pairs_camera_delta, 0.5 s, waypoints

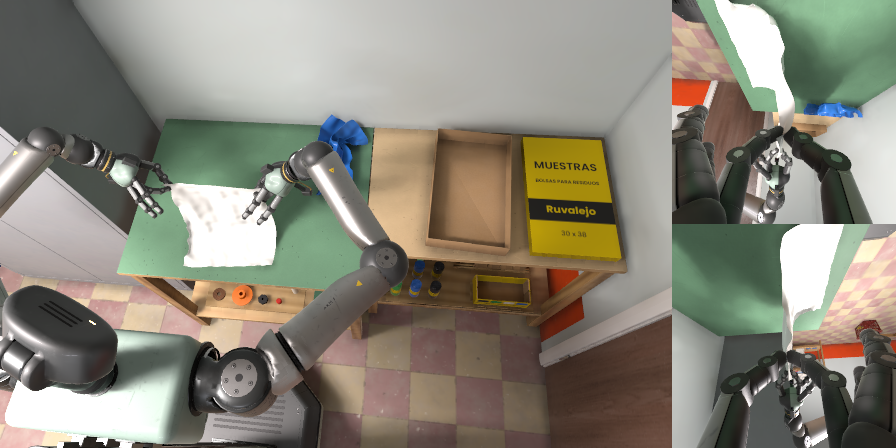R -214 -93 1261, -65 24 72, -11 90 -41, 0, tips 0 -5 146, 23 88 140, 0 9 148, -23 88 140. L -484 -110 1292, 75 34 57, 10 -91 41, 0, tips 0 8 145, 23 -88 140, 0 -7 149, -23 -89 140. Base. Camera 2150, -6 -43 -90

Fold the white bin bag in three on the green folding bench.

R: grip=+1 thumb thumb_x=+0 thumb_y=+7 thumb_z=-3 index index_x=+0 index_y=+0 index_z=+0 middle middle_x=+0 middle_y=-10 middle_z=-4 ring ring_x=+0 ring_y=+0 ring_z=+0 | L: position x=+0 y=+0 z=+0 grip=+1 thumb thumb_x=+0 thumb_y=-6 thumb_z=-2 index index_x=+0 index_y=+0 index_z=+0 middle middle_x=+0 middle_y=+12 middle_z=-5 ring ring_x=+0 ring_y=+1 ring_z=+0 | base forward=+0 left=+0 turn_left=+0.0
